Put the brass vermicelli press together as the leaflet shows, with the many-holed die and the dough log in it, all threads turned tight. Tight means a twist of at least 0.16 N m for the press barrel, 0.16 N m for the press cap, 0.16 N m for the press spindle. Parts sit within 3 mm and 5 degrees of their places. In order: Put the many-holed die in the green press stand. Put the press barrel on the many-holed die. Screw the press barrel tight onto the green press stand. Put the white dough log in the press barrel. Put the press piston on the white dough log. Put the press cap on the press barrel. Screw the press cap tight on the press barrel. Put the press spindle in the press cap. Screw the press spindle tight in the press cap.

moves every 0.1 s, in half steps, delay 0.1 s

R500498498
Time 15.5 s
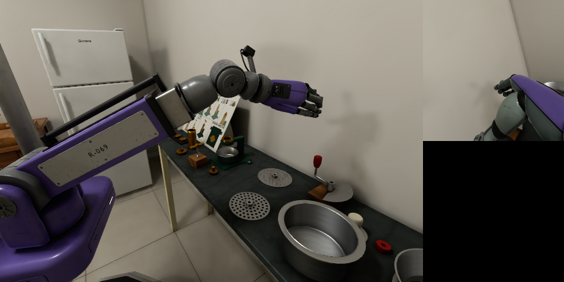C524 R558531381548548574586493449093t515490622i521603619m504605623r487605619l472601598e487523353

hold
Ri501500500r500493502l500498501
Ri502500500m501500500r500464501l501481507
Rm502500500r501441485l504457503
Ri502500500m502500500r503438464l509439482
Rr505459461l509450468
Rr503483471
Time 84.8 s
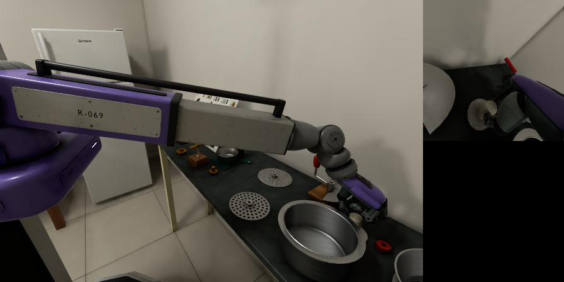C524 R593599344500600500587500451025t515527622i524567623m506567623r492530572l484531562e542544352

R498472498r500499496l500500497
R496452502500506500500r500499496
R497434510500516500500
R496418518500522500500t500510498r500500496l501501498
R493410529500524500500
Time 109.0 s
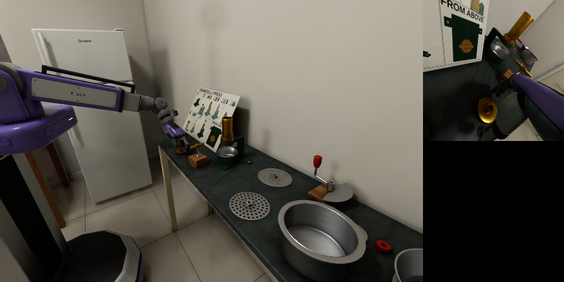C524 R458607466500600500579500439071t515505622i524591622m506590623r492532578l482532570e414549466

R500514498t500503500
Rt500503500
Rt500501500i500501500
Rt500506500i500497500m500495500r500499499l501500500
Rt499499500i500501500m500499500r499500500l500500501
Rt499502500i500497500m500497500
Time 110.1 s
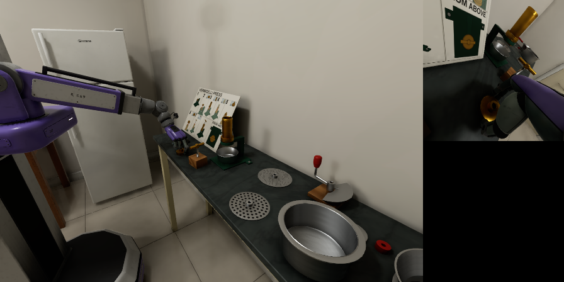C524 R458609466500600500579500439048t515517622i523580623m506579623r491531577l481532570e414550466

Rt502527492i499489499m500484496r501499496l502499496
R500500498t503533489i498483498m499480494
Rm499480494r500499496l502500496
Rt503534488i498481497m500477493r500499496l502500496
Rr500499496
Rr500499496l501499496
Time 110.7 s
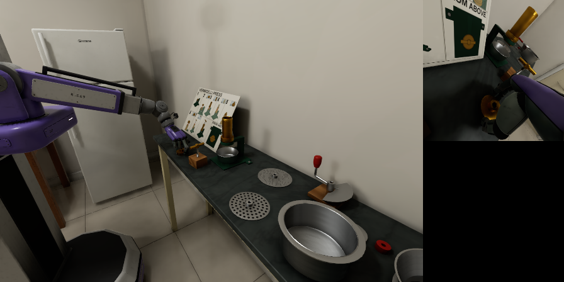C524 R458609466500600500579500439046t516517622i524578623m506578623r492530572l484531563e414550466

Rr500499496l500499496
R500498498t502534488i498483497m499479494r500499496
R500484498t502533489i498484498m499480494r500499496l500500497
R500468498500496500500t502532490i498485498m500481495r500499496
R510448495500486500500t502531490i498486498r500500496l501501498
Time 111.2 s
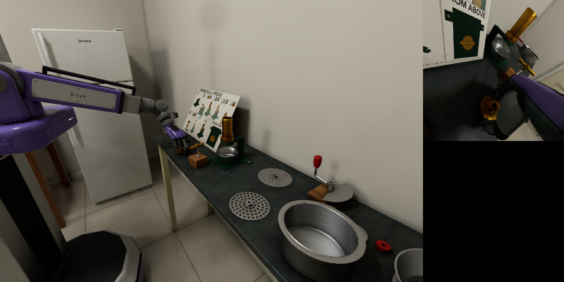C524 R458606466500600500580500440046t515517622i524578623m505577623r492528567l483530558e414548466

R521434490500474500500t502530491m500482495
R534424483500466500500t502529491m500482495r500500497
R546418479500462500500i499487498
R554418477500462500500t502528492m500483495r499500497
R558420474500464498500
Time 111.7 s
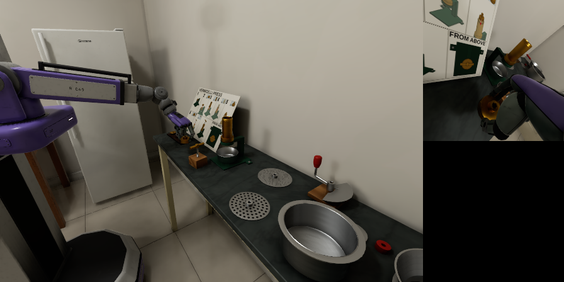C524 R468587462499600500594501466046t515517622i524578623m506578623r492528565l484531557e419532457

R560422474500464498500i498487499
R562424472502464498500
R564426472502464500500
R564426472500464500500
R566428472500464498500t502529491i498486498m500482495l500500501
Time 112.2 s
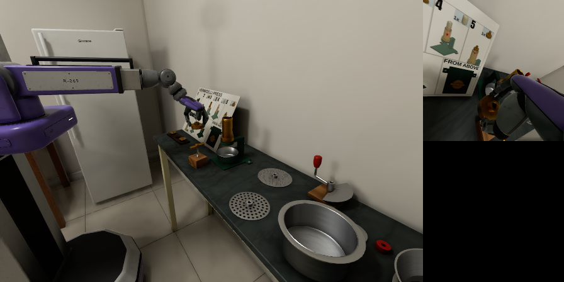C524 R485568456499600500600501498046t515517622i524578623m505578623r492528564l483531556e433516445

R566430472500464498500
R567434469500464498500
R571434469500464500500
R571442469502464500500
R571452469502462498500
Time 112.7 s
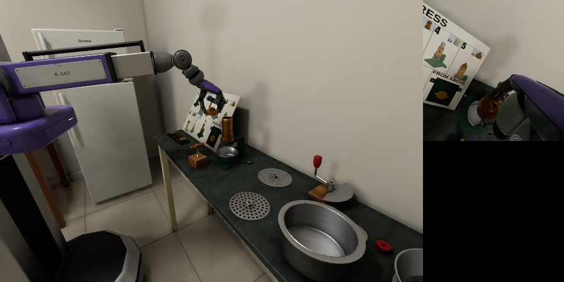C524 R503551448499600500595501530046t515517622i524578623m505578623r492528564l483531557e453503432

R562470472502462498500
R552490477500464498500
R534510483500464500500
R517524490500462500500
R504522496500440500500
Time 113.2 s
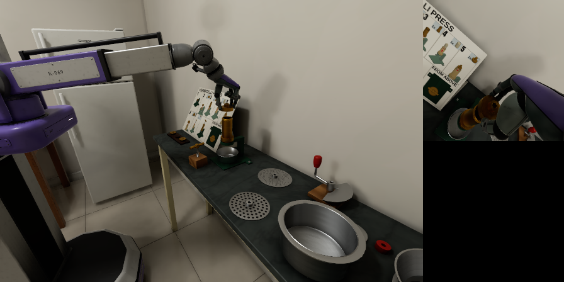C524 R515550443500600500580500561046t515517622i523578623m505578623r492528564l483531557e470502422

R498508498500412500500t501530491i499485498
R500498498502428500500
R500496498502466500500
hold
hold
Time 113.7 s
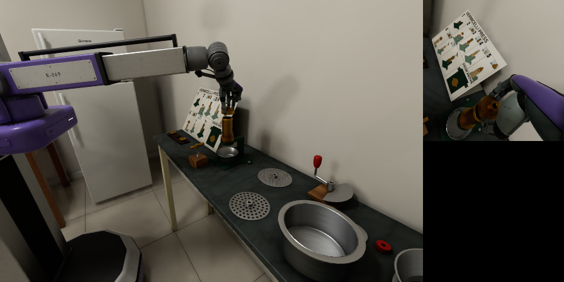C524 R515552443500600500545500589046t514517622i524578623m505578623r492528564l483531557e481503416

hold
R498502500t502529491i498486498
R496508500
R496512498
R496514498
R498516498
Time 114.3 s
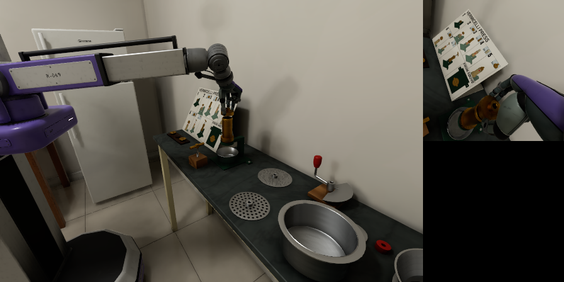C524 R515554443500600500545500589046t514517622i524578623m505578623r492528564l483531557e480505416

R498516498
R498512498
R498510498
hold
hold
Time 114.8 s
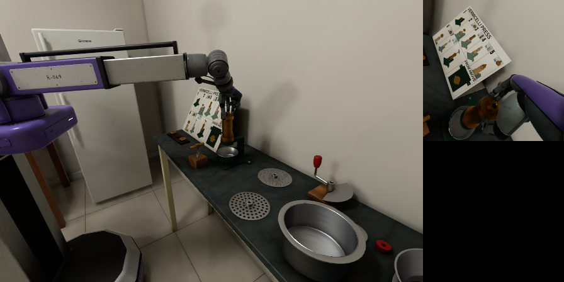C524 R515558443500600500545500589046t514517622i524577623m505577623r492528564l483531557e480508416

R498502498500542502500
R498502498500584502500
R498500498500602500500
R498500498500604498500
R498502498500604498500t504529491i497486498
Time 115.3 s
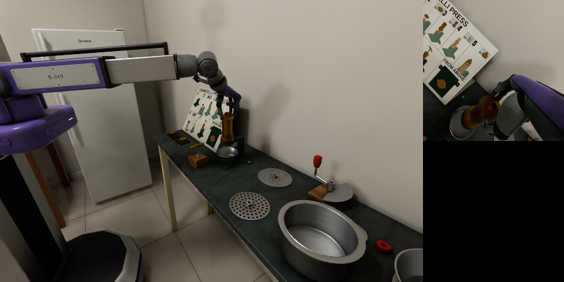C524 R515558443499600500586501551046t514517622i524578623m505578623r492528564l483531557e467508425

R498502498498604498500
R498500498498604500500
R498500498498604500500t503530491i498485498m501481494
R498500498498604498500t502531490i498484498
R498500500498604498500t502532490
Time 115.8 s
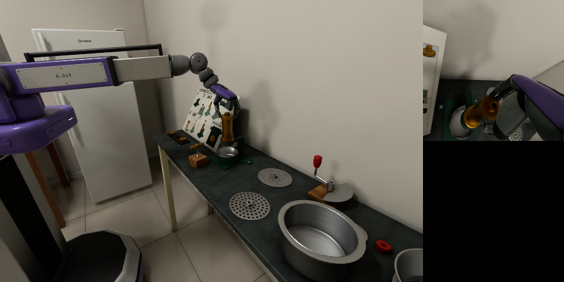C524 R515558443499600501593501462046t516517622i523578623m506577623r492528564l483531557e464508446

R498500500498604500500
R498500500498604500500
R498500498498604500500
R498502498498606502500t501524494i498488499m500486496r500500499
R498502498500604502500t500508499i499496500m500495499l501500500
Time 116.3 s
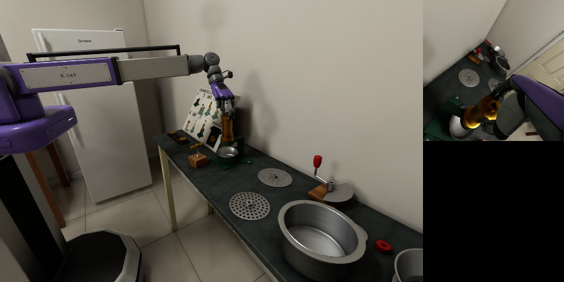C524 R515558443501600500525500403046t516517622i523578623m506577623r492528564l483531557e482508462

R498500498500598502500t500499500i500501500m500501500r500500499l500500499
R498500498500562502500r499500500l499500500
Ri500501500m500501500r499500500l500500501
Rt501500500i500501500m500501500r500500501l500500501
R498500498500492502500t500497500i500503500m500503500r501500500
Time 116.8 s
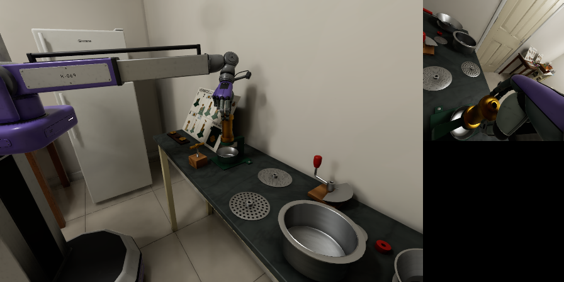C524 R515558443501600500471500404050t515515622i524580623m506580623r491528565l482531556e495508463

R500500498500456500500t500493500i500507500m500506500r500500503l500500502
R500498498500418500500t500493500l501499506
R496496498500398500500t500497500i500503500m500503500r500502509l500501510
R498496498500394498500t500501500i500499500l500500506
R498498498500392498500r500501504l500502508
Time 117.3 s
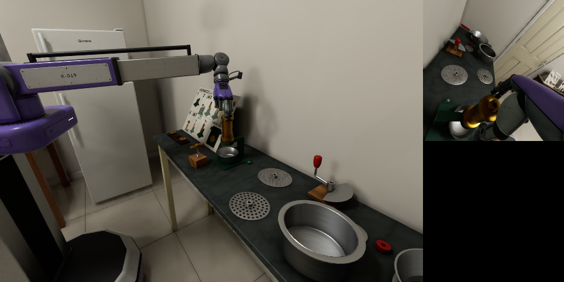C524 R515558444499600500528501404063t515508622i524586623m506585623r492529571l482531563e477509460

R498498496500394498500r500501503l500501506
R498496498502394498500r499501503l500501504
R498496498502394498500r499501503l500501502
R498496496502394498500l500501502
R498496496502394498500
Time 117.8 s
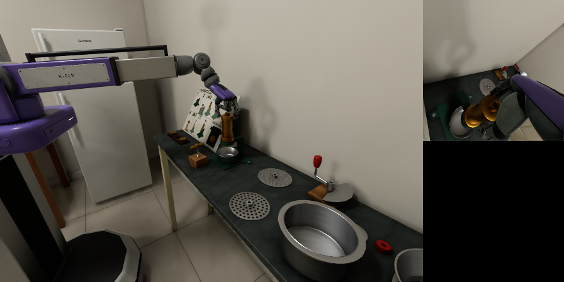C524 R515559444498600499597501476060t515510622i524585623m506585623r491531577l481532569e463509441

R500496496504394498500r500500501
R500496496504394498500l501500501
R500496496504392498500
R500496496504394500500
R500496498504394500500
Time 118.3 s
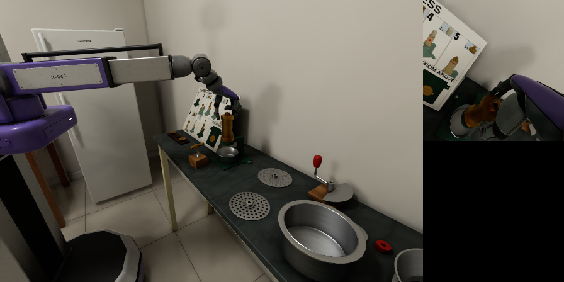C524 R514559443500600499576501565060t515510622i524585623m506585623r491531579l482532571e471509421

R500496498502394500500t500502500i500499500m500498500
R500496498502394502500t500505500i500495500m500495500
R500496498502400502500t499509500i500492500m500491500
R502498498502436502500t499510500i500490500m500495500
R500498498t500502500i500496500m500495500
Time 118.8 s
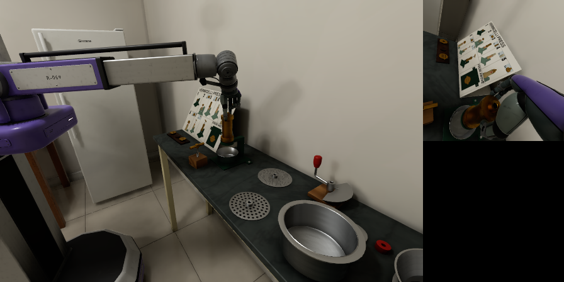C524 R515558443500600500505500600050t516514622i524579623m506579623r491531579l482532571e492509415

Rt500503499m500496499r500500499
R498498498500510500500t501517496i499491499m500489497r500499496l501500497
R498498498500544500500t502532491i498483498m499482495l502499496
R498498498500582500500t502535489i498481497m499480494r500499496
R498498498502600500500t503537487i498479496m499478493r500499496l502500496
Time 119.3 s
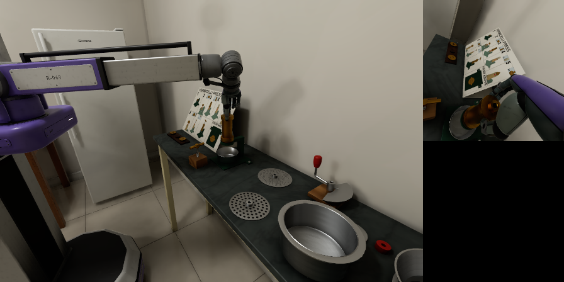C524 R515558444499600500530501595046t516516622i524577623m506578623r491530575l483531567e485509415

R498498498500604498500r500499496l502499496
R498498498500606498500r500499496
R498498498500608498500r500499496l501499496
R498498496500606498500
R498498498498606498500t503533489i497481497m499479494r500499496l500500497
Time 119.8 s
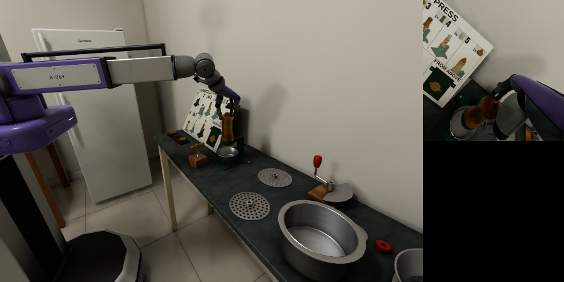C524 R515559444499600501595501531045t516517622i525577623m506578623r492529571l484530561e465509427

R498498498498606498500t502531490i497482497m499480494r500499496l500500497
R496498498498606498500t502530491i498483498m500481495r500499496
R496498498498608500500t502529491m500482495r500500496
R498498498498608500500l500501499
R498498498498606500500t502527492i498483497r500500497
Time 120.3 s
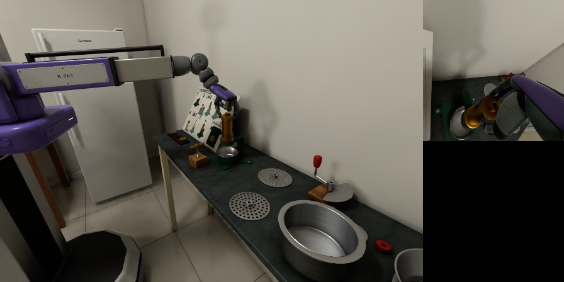C524 R515559443500600501580501440046t516517622i525577623m506578623r492528566l483530557e466509449

R498498498498606500500t501526493i498485498m499483496r500500497
R498498498498608502500t501524494
R496498498498606502500t501519496i498489499m500488497
R496498498498608502500t500507499i499496500m500496499r500501500
R498498500498600502500t500501500i500501500m500501500r500500501
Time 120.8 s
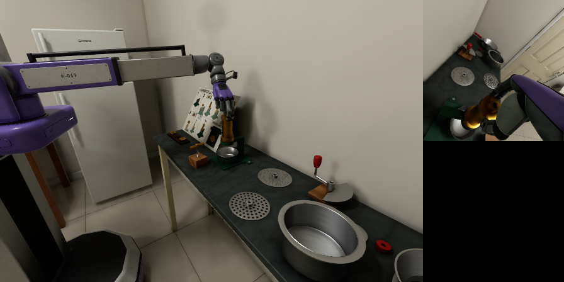C524 R515559443502600501507501400047t516516622i524577623m506578623r492528565l483531557e487509463

R498498500498564502500t499500500
R498498498500524502500i500501500m500501500
Rt500499500
Rt500497500i500503500m500503500
Rt500494500i500506500m500506500r500500503l500500504
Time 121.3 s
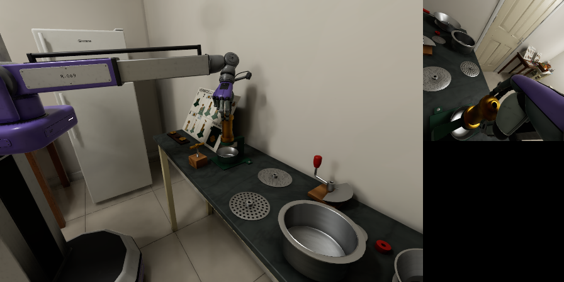C524 R515559443501600500469500405052t516513622i525580623m506580623r492528566l483531557e495509463

Rm500506500r500501505
R498498498500492500500t499497500i499503500r500501505l500500509
R498498498500458500500t499500500m500500499l500499507
R498498498500420500500t499501500m500499500r500501503l499501507
R498496498500398500500r499501503l500501505
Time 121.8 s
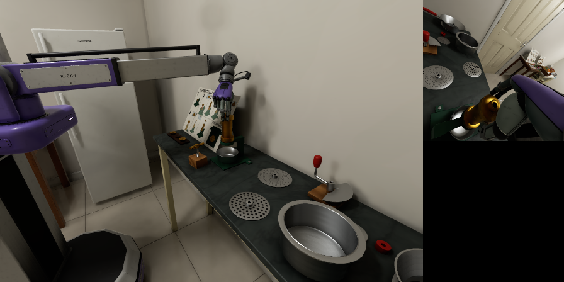C524 R515559444500600500498500400061t515509622i524585623m506585623r492529573l482530566e488509463

R498496498500392500500t500501500r499501503l500502504
R498498498500392498500r499501503
R498498496502392498500r500501502l500501502
R498496496502394498500r500501502
R498496496502392498500l501500502
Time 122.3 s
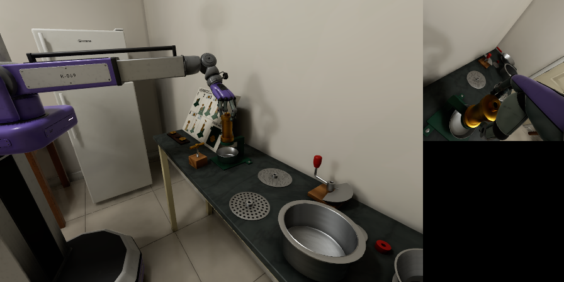C524 R515559444499600500575501434060t515510622i524585623m506585623r491531577l481532569e467509450

R498496496502394498500
R498496496502394498500
R498496496502394498500
R500496496504392498500
R500496496504394498500
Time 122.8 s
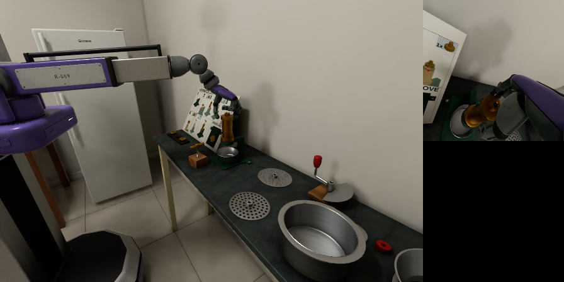C524 R514559444499600499595501532060t515510622i524585623m506585623r491531579l482532571e465509428

R500496496504394500500
R500498496504394500500
R502498498504392500500t500502500i500501500m500498500
R500496498502392502500t500506500i500497500m500494500
R500496498502400502500t500509500i500493500m500491500
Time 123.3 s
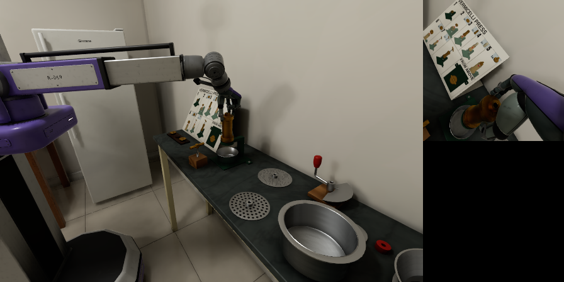C524 R515559444500600499529501596057t515512622i524585623m506583623r491531579l482532571e485509415

R500496498502436502500t500510500i500490500m500494500
Rt500499500i500491500
Rt500504499i500502500m500495499r500500499l500500499
R498498498500508500500t501519496i499496500m500488497r500499496l501500497
R498498496500544500500t503534490i499489499m499482494l502499496
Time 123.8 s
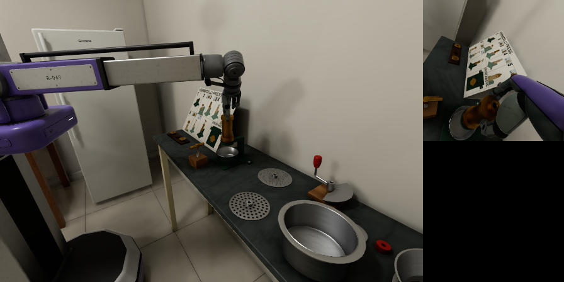C524 R515559443500600500503500600048t515515622i524579623m506578623r491531578l482532570e493509415

R498498498500582500500t503535488i498485498m499480493r500499496
R498498498500602500500t503535488i498482498m499477493r500499496l502499496
R498498500500606500500i498483497r500499496l501499496
R498498498500606498500r500499496
R498498498500608498500t503535487r500499496l501500496
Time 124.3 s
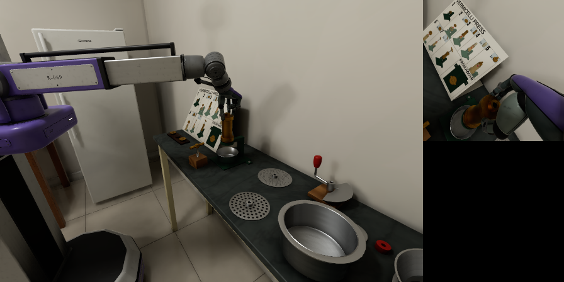C524 R515559443498600500570501571045t516517622i523578623m505578623r492530573l483530564e472509420

R498498498500608498500t502533488i499484498m500479493r500499496
R498498500498606498500t502531489i499485498r500499496l501500497
R498498500498606498500t502531490m501480494r500499496l501500497
R498498500498606498500t502530490r500499496l500500498
R498498500498608498500t501530491i498486499r500500496
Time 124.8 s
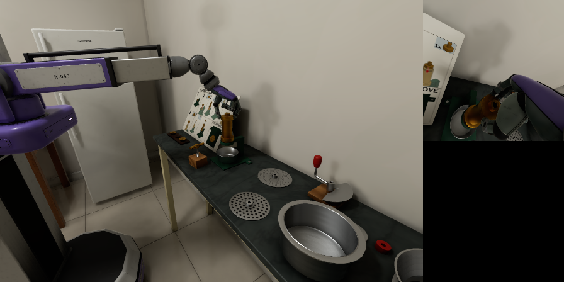C524 R515559443499600501599501484046t515517622i524578623m506578623r492528568l484530559e463509440

R498498500498606500500t502529491i498487499m499481495l500501499
R498496500498608500500
R498498498498608500500t502528492r500500497
R498498498498606500500t502527492
R498498498498606502500t501521495i498490499m500486496r500500498
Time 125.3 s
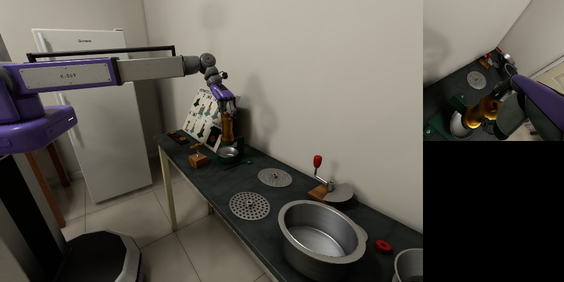C524 R515559443501600501544500410046t515517622i524578623m506578623r492528565l483531557e477509459

R498498498498608502500t500507499i499497500m500495499r500501500
R498496498500600502500t499500500i500501500m500501500r500500501
R498496498500562502500t499500500
Rt499500500i500501500m500501500
R498498498t500500499i500501500m500501500
